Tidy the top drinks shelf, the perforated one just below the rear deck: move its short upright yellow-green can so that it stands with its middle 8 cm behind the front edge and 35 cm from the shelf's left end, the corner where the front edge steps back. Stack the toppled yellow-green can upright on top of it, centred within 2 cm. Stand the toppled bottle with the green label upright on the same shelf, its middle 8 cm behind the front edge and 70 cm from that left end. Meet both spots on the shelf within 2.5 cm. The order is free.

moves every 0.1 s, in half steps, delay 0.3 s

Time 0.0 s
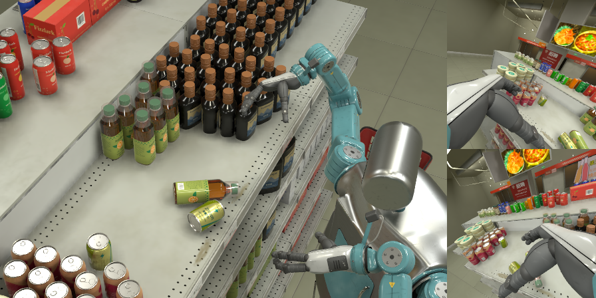C543 R536807610473553419406505534096t515488623i521606624m504606625e603843667 L549803492453548574584500554096t515512623i521394624m504394625e595827414

hold
R500496500 L500496500
R500484500e510480499 L500484500e499486501
R500468500e516462499 L500468500e499470501
R500456500e513450499 L501456499e499458501
R503448500e506444500 L500448500e499452501
R500446500e503444500 L500446500e498450504
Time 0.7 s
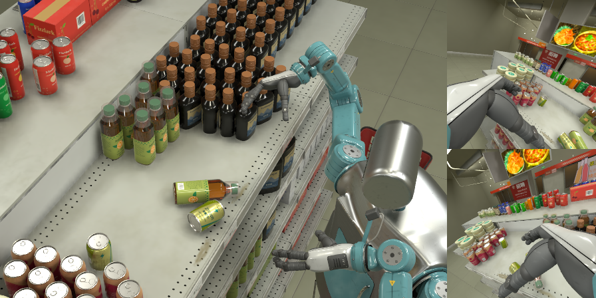C543 R536804610473553419406505534096t515488623i521606624m504606625e604838667 L549799492452548574584500554096t515512623i521394624m504394625e595823414

R499456499e503454500 L500456500e499458501
R500460500e504458499 L500460500e500460500
R500458500e507456499 L499458501e500458500
R500460500e507456499 L500460500e500460500
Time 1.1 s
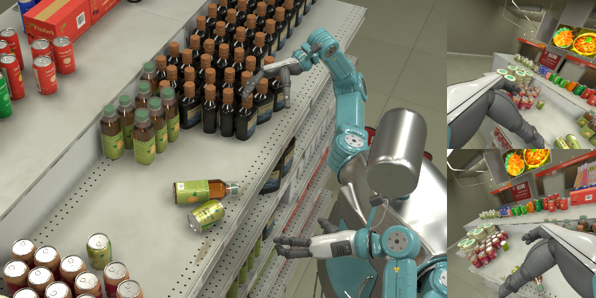C543 R536793610473553419406505534096t515488623i521606624m504606625e605827667 L549788492452548574584500554096t515512623i521394624m504394625e595813415

R500458500e506456500 L500458500e500458500
R500460500e507456499 L500460500e500460500
R500470500e514464498 L500470500e501468499
R500486500e511480498 L500486500e500486497
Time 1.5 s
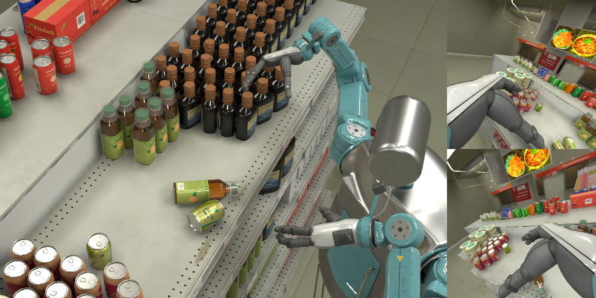C543 R536785610473553419406505534096t515488623i521606624m504606625e606820667 L549781492453548574584500554096t515512623i521394624m504394625e595806415

Le499498499
hold
hold
hold
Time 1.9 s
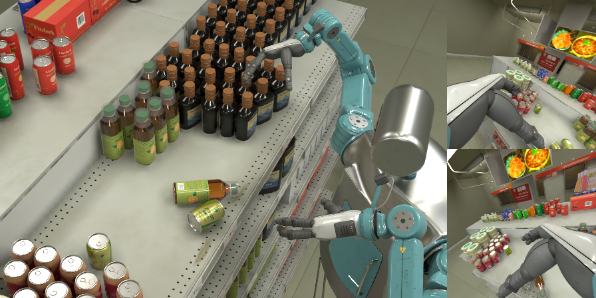C543 R536780610473553419406505534096t515488623i521606624m504606625e609812666 L549776492452548574584500554096t515512623i521394624m504394625e595800415

R467504482503500500500t500501501i500499501m500498500
R435512462504500499500t500505501i500497501
R417524452507502499500t500525505i499484504m500489501
R411534451510504499500t500502501i500498501m500497500
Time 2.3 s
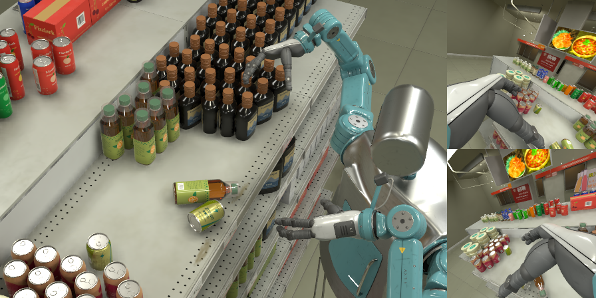C543 R534780609473553420406505534096t515488623i521605624m504606625e607811667 L550775492452548574584500554096t515512623i521394624m504394625e595800415

R413540450513504499500t500496499
R417542452513504499500
R420546452514504501500
R418550453516504499500
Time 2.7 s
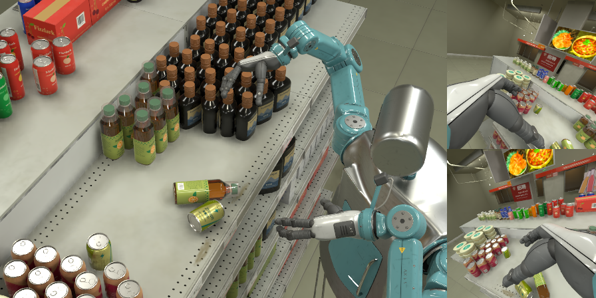C543 R515787599473560424407504536089t515496625i521600626m504601626e592804668 L549776492452548574584500554096t515512623i521394624m504394625e595800415

R417554452517504498500
R418554453518504499500
R420554455518504499500
R422554455518506499500
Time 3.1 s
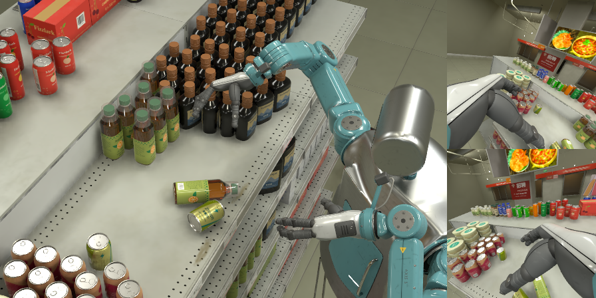C543 R498798589473568432408501538094t515492624i521601626m504602625e570803664 L549775492452548574584500554096t515512623i521394624m504394625e595800415

R424558453518506499500e410532444
R422560455518506499500e423524440
R422558455518504499500e431526441
R422560455518504499500e436528434
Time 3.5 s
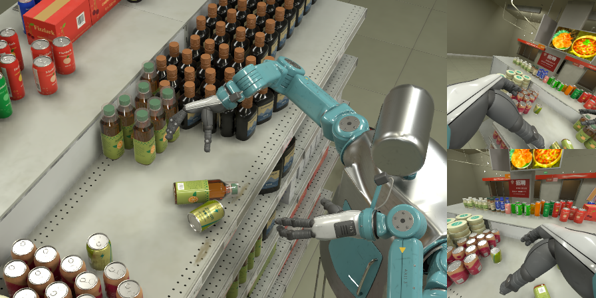C543 R481811579472577443409497541094t515492624i521601626m504602625e548811653 L549775492452548574584500554096t515512623i521394624m504394625e595800415

R424560456518504499500
R424560456518504499500
R424562456518506499500
R424560456518506499500
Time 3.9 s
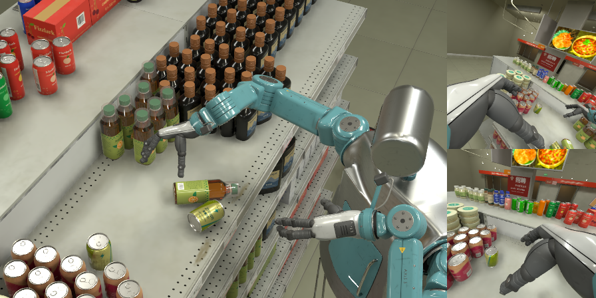C543 R464824570471584454410492542094t515492624i521601626m504602625e534816639 L549775492452548574584500554096t515512623i521394624m504394625e595800415

R422560455518504499500
R422560455518504499500
R422560457518504499500
R422560457516504499500
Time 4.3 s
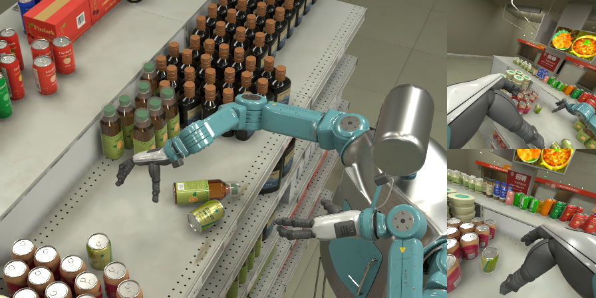C543 R448837560472590467411488544094t515492624i521601626m504602625e525820623 L549775492452548574584500554096t515512623i521394624m504394625e595800415

R427554459513504499500
R436542466510502502500
R463524480506502503500
R486506497501502501500
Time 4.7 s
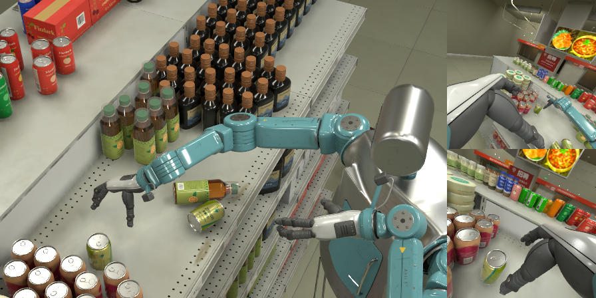C543 R432851551473594479412485544094t515492624i521601626m504602625e519821602 L549775492452548574584500554096t515512623i521394624m504394625e595800415

R497498503
hold
R499504499t500504500m500497500
R495532494t500505500i500498500m500495500
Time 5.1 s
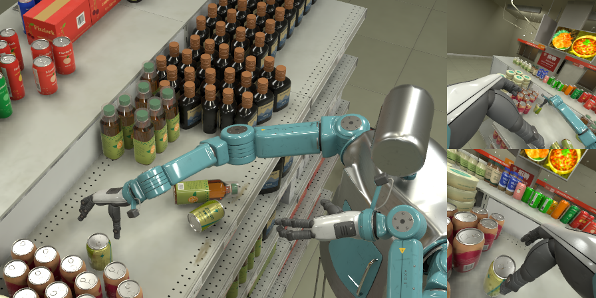C543 R427854549472594481412483545094t515492624i521601626m504602625e519821594 L549775492452548574584500554096t515512623i521394624m504394625e595800415

R492562488i500498500e503512486
R492572486i500499499e504514477
R493564487m500499500e504514475
R495552488i500504498e504512475
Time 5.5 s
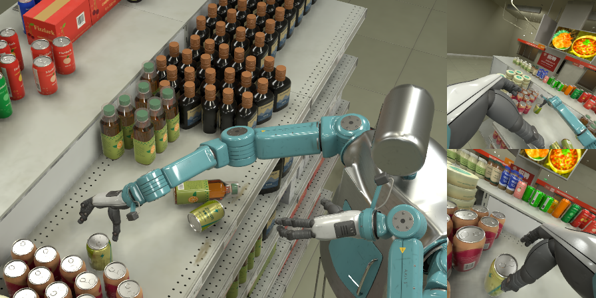C543 R426860548472594481412483545085t515497624i521597627m504598625e519822592 L549775492452548574584500554096t515512623i521394624m504394625e595800415

R495540491t500503501i500507498m500499500
R497522494t500511501i500502499m500496500
Rt500499500i500503498m500499500
Rt500496499m500501500
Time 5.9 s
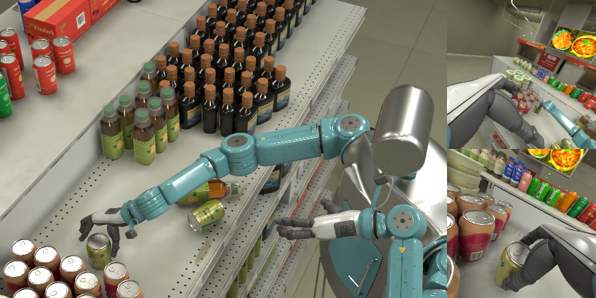C543 R425872545472594481412483545084t515498624i521596627m504597625e519825587 L549775492452548574584500554096t515512623i521394624m504394625e595800415

hold
Rt500501500m500498500
Rt500506500m500495500
Ri501505498m500495500
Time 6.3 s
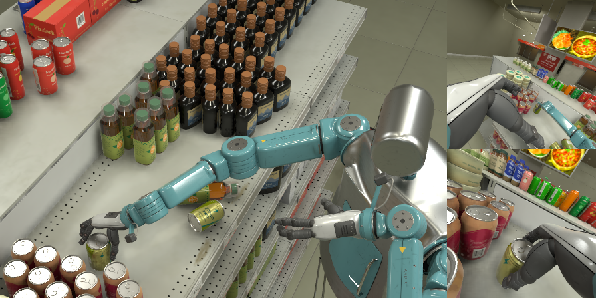C543 R425873545472594481412483545083t515498624i521595627m504596625e520826586 L549775492452548574584500554096t515512623i521394624m504394625e595800415

Rt500505500i501509498m500495500
Rt500505500m500495500
Rt500501500m500495500
Rt500499500i500504499m500495500
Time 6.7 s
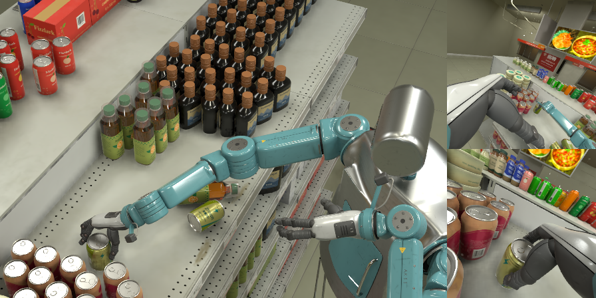C543 R425873545472594481412483545075t515503624i521595627m504591625e520825586 L549775492452548574584500554096t515512623i521394624m504394625e595800415

Rt500499500m500495500
Rm500495500
Rm500495500
Rt500502500i500499500m500499500
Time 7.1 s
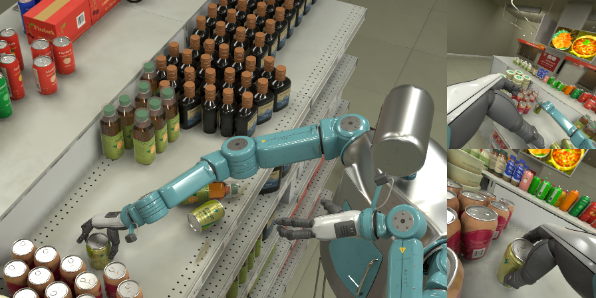C543 R425873545472594481412483545075t515504624i521603625m504584625e520825586 L549775492452548574584500554096t515512623i521394624m504394625e595800415

Rt501514500i499491502m500496499
Rt501527498i499483503m500493498
Rt502532496i499480504m500489498
R500496500t501527496m500486497
R500482500t500528495i500487500m501480496
R500464500t500530494m501482496
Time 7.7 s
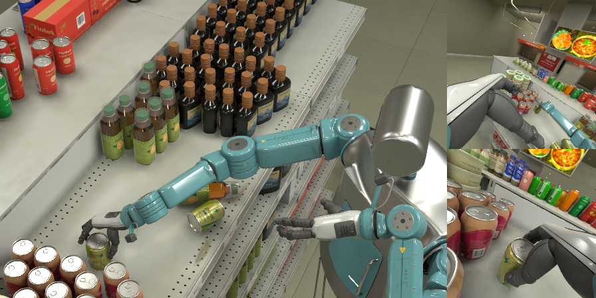C543 R425873545472594481412483545062t516511625i520591628m504585625e520826586 L549775492452548574584500554096t515512623i521394624m504394625e595800415

R500446500i500491500
R501440501i500495500
R501458501
hold
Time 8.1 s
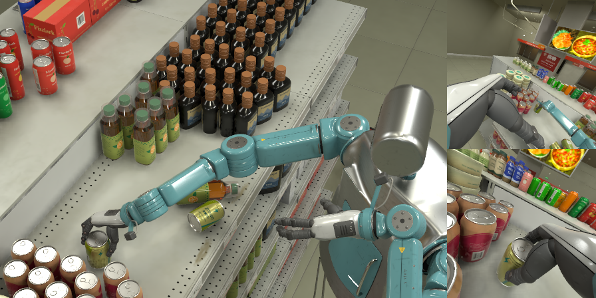C543 R425868545472594481412483545059t516510625i521585628m504583625e519823588 L549775492452548574584500554096t515512623i521394624m504394625e595800415

hold
hold
R540494496
R579490495
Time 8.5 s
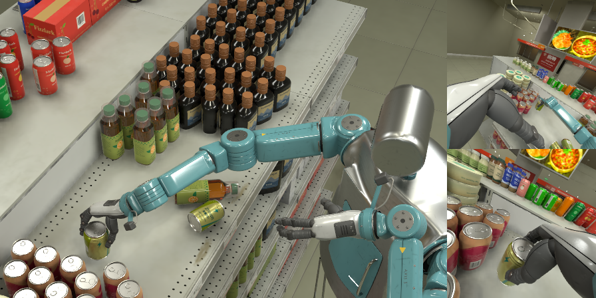C543 R425862545472594481412483545059t516510625i521586628m504584625e518820589 L549775492452548574584500554096t515512623i521394624m504394625e595800415

R601494497
R605500495
R608506493
R606510491
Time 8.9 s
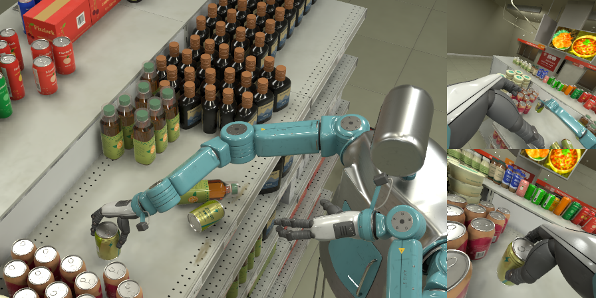C543 R435860544472594481412483545060t516511625i521586628m504584625e519821597 L549775492453548574584500554096t515512623i521394624m504394625e595800415

R604518491
R598524494
R581534496
R557542496
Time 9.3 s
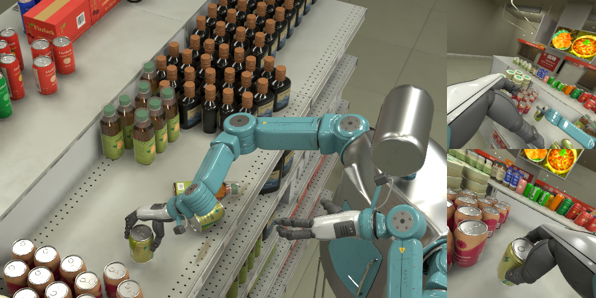C543 R460863542471594481412482545060t516510625i521586628m504584625e521824610 L549775492453548574584500554096t515512623i521394624m504394625e595800415

R530542497t499530494
R510534499
R501518499
hold
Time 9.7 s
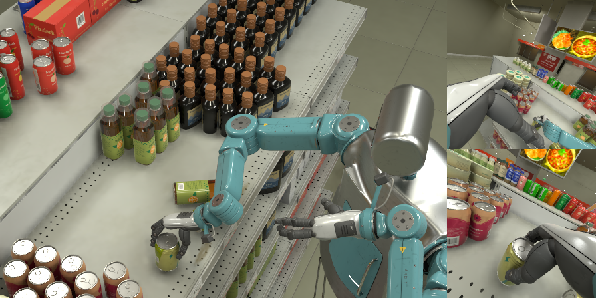C543 R473871542472594481412483545060t516510625i521586628m504584625e523829612 L549775492452548574584500554096t515512623i521394624m504394625e595800415

hold
hold
R500504500t499522497i500494501m501485498
Rt500507499i500498500m500495499 L500500500
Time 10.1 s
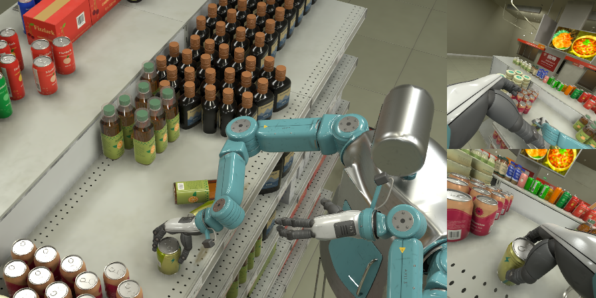C543 R473873542472594481412483545060t515511625i521587628m504584625e523830612 L549775492452548574584500554096t515512623i521394624m504394625e595800415

Rt500499500i499500500m500501500
Rt500499500i500501500
Rt500499500i500502500m500502500
Rt500499500i500502501m500502500
Rt500494500i500507500m500507500
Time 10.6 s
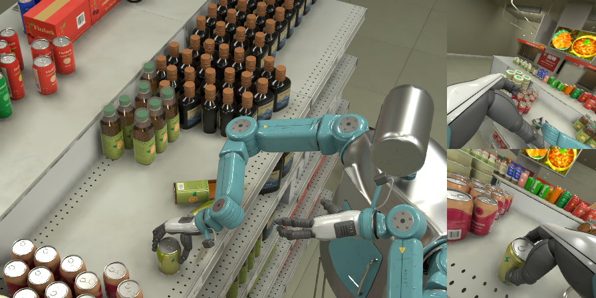C543 R473873542472594481412483545063t516509624i521588628m504586625e523830612 L549775492452548574584500554096t515512623i521394624m504394625e595800415

Rt499485499i500511497m500510500
Ri500513496
Rt500494500i500513496
R501496501t500500501i500511496
R503472506t500502501i500504499e500494506
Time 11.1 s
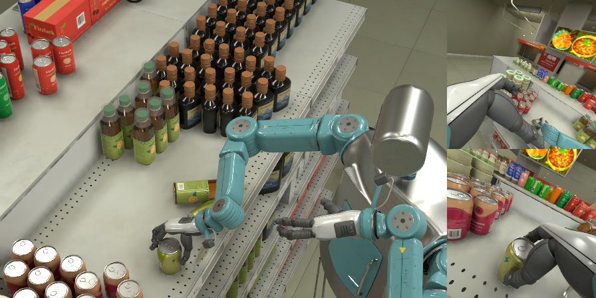C543 R473873542472594481412483545083t515498624i521598627m504595625e523830612 L549775492452548574584500554096t515512623i521394624m504394625e595800415

R505442512t500502500i500499500e498480513
R508418517e495456518
R509410519i500498501e494440520
R507440513i500498501
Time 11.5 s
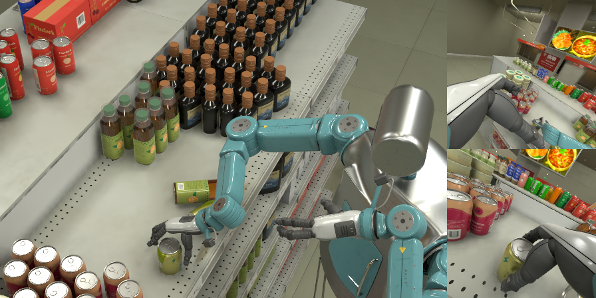C543 R474869542472594481412483545091t515496625i521607624m504597625e523828613 L549775492452548574584500554096t515512623i521394624m504394625e595800415

Ri500497501
Ri500496501
Ri500496500
Ri500496500
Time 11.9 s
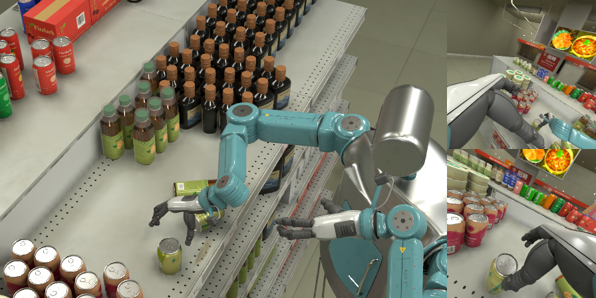C543 R475855546472594481412483545089t515497624i521604625m504597625e522820616 L550775492452548574584500554096t515512623i521394624m504394625e595800415

Ri500497500
R509500513500502500500t500495500i500503500m500505500
R523500539499506499500
R536502562494512497500
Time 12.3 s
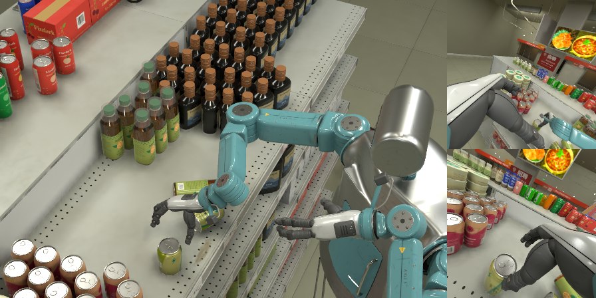C543 R475855546472594481412483545086t515497624i521599625m504597625e522820616 L549775492452548574584500554096t515512623i521394624m504394625e595800415

R545506575492518497500
R548508578490522495500
R548508578490526493500
R547512577489528491500
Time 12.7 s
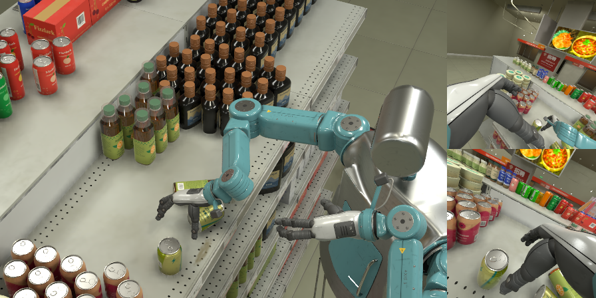C543 R481855555472594480415485551095t515492624i521602625m504602625e526821626 L549775492453548574584500554096t515512623i521394624m504394625e595800415

R545516575489528491500
R543520572490526493500
R537524564493520495500
R528520545496512496500
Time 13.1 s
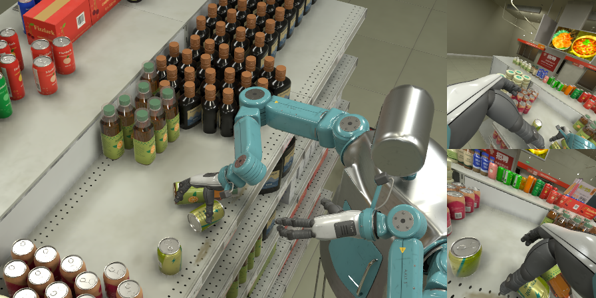C543 R491858571472593478426494567095t515492624i521602625m504602625e535820639 L549775492453548574584500554096t515512623i521394624m504394625e595800415

R513510520
hold
hold
R499500499500502500500
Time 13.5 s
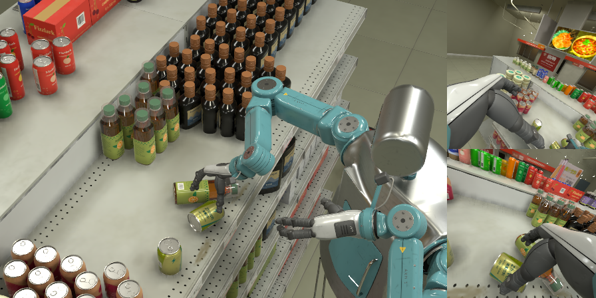C543 R498862583472593476435500576095t515492624i521602625m504602625e542820647 L550775492452548574584500554096t515512623i521394624m504394625e595800415

hold
R500500500500500500500
R496518498t500505500i500495500m500495500
R490550495
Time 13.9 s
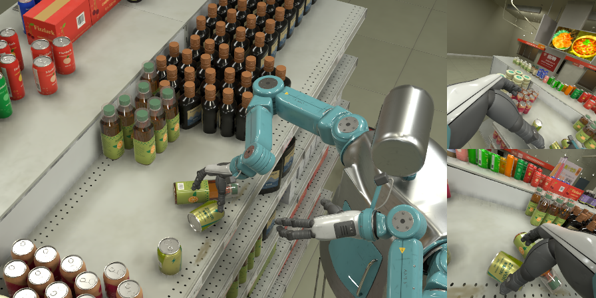C543 R498862583472593477435500576095t515492624i521602625m504602625e541820646 L549775492452548574584500554096t515512623i521394624m504394625e595800415

R489572491t500503500i500499500m500499500
R488574490t500513501i500493501m500496500
R489562491t500501500i500499500m500499500
R492548494
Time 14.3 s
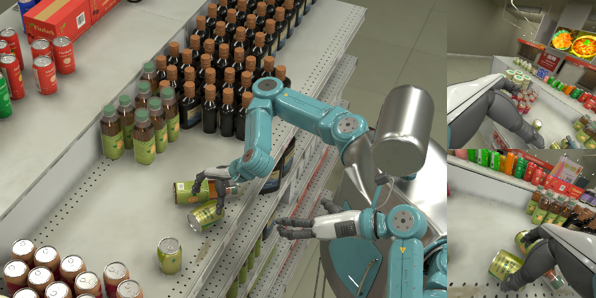C543 R497869583473593477435500576086t515497624i521597626m504598625e541823645 L549775492452548574584500554096t515512623i521394624m504394625e595800415

R496530496
R499514499
hold
Rt500499500
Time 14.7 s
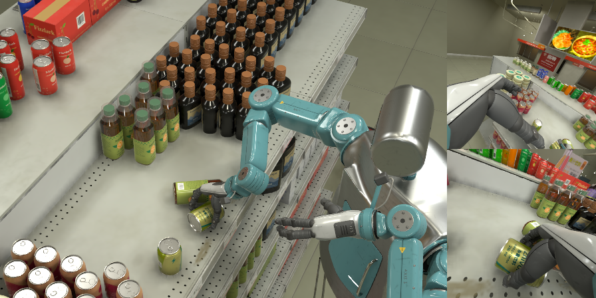C543 R495881581473593477435500576082t515499625i521596626m504596625e540828643 L549775492452548574584500554096t515512623i521394624m504394625e595800415

hold
Rt500505500i500496500m500495500
Rt500505500
Rt500504500i500496500m500495500
Rt500504500i500496500m500495500
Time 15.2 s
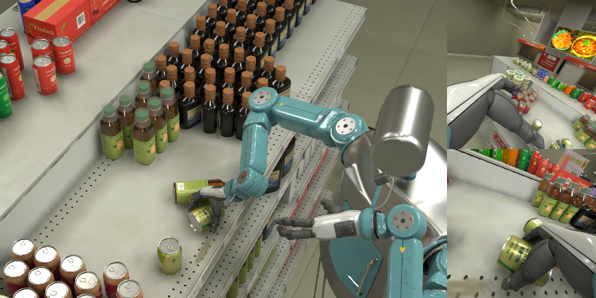C543 R495882581473593477435500576082t515498624i521595626m504595625e540828643 L549775492452548574584500554096t515512623i521394624m504394625e595800415

Rt500504500i500496500m500495500
Rt500504500i500496500m500495500
Rt500504500i500496500m500495500
Rt500504500i500496500m500495500
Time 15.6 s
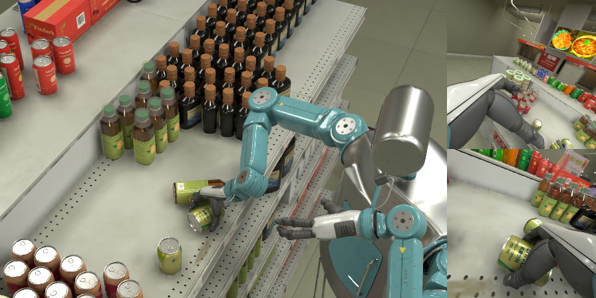C543 R495882581473593477435500576070t515504625i521590626m504588625e540828643 L549775492452548574584500554096t515512623i521394624m504394625e595800415

Rt500504500i500496500m500495500
Rt500499500i500496500m500495500
Ri500496500m500495500
Ri500495500m500501500
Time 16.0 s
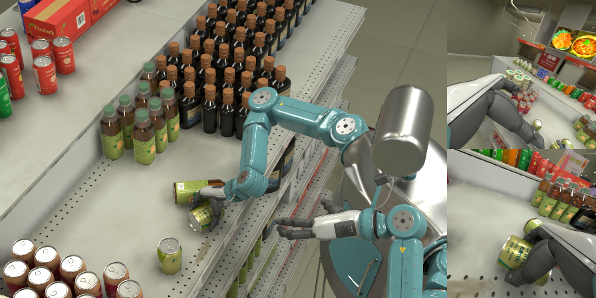C543 R495882581473593477435500576060t515508624i521585626m504582625e540828643 L549775492452548574584500554096t515512623i521394624m504394625e595800415

Ri500495500m500502500
Rt500502500i501500500m500499500
Rt501514499i500493499m500494499
Rt502526497i500486498m500490498
Rt502533495i499479496m500489497
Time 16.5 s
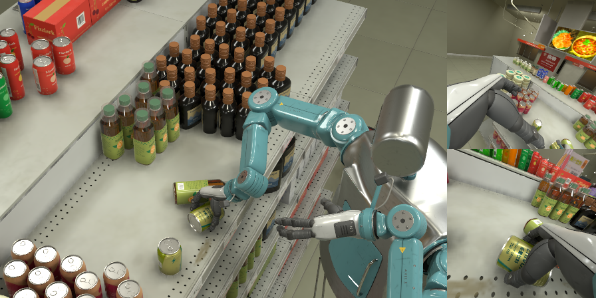C543 R495882581473593477435500576061t515506624i521581626m504582625e540828643 L549775492452548574584500554096t515512623i521394624m504394625e595800415

R500498500t502531495
R500488500t502532494i499477495m501486497
R500472500
R500454500
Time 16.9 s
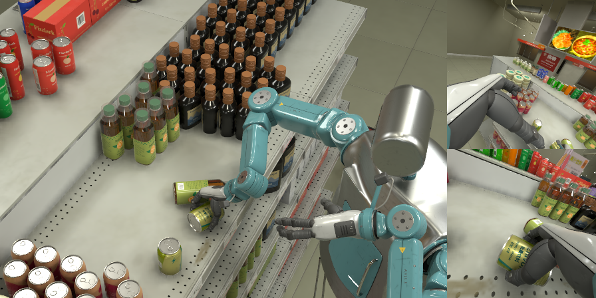C543 R495882581473593477435500576055t515510624i521580625m504579625e540828643 L549775492452548574584500554096t515512623i521394624m504394625e595800415

R501440499
R501450499
R500474500
hold
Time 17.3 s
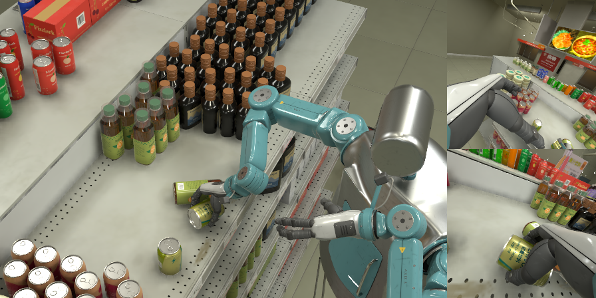C543 R495875581473593477435500576054t515510624i521580625m504578625e540825643 L549775492452548574584500554096t515512623i521394624m504394625e595800415

hold
hold
R492474486495508491500
R484450471489518485500
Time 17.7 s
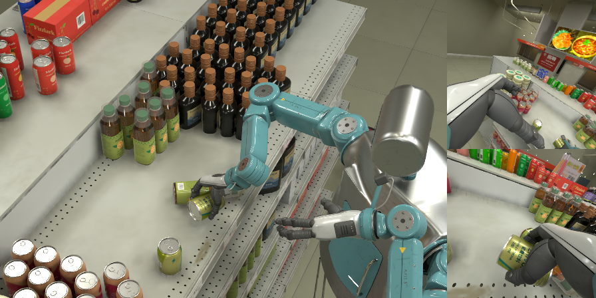C543 R495871581473593477435500576054t515510624i521580625m504578625e540824644 L549775492452548574584500554096t515512623i521394624m504394625e595800415

R481448468485524481500
R483462472484526477500e470478468
R485470478484528477500e473466471
R488474481484528480500e478464477
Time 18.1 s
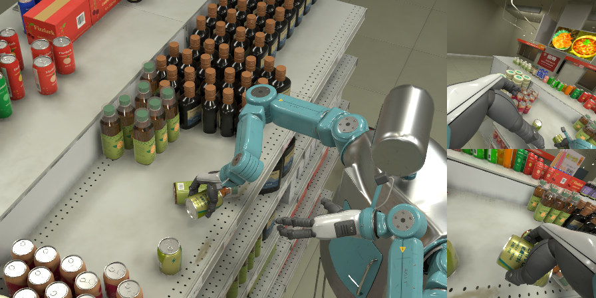C543 R492863576478594473444511582054t515510624i521580625m504578625e534823638 L549775492452548574584500554096t515512623i521394624m504394625e595800415

R488478481484526480500e481460477
R488480481482526478500e485462481
R487482483482528478500e487472480
R488484484482526478500e488474481
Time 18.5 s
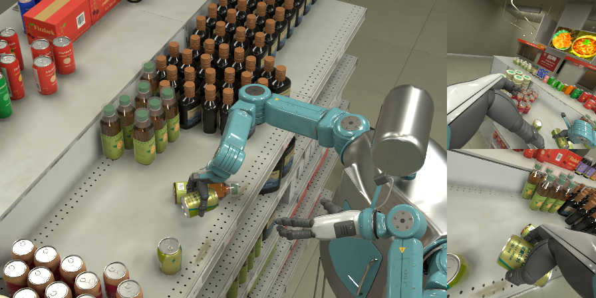C543 R490858571487593465465529589054t515510624i521580625m504578625e529815632 L549775492452548574584500554096t515512623i521394624m504394625e595800415

R489484483482526478500e489474483
R489486485482526478500
R491486484482526478500
R489488485485528478500
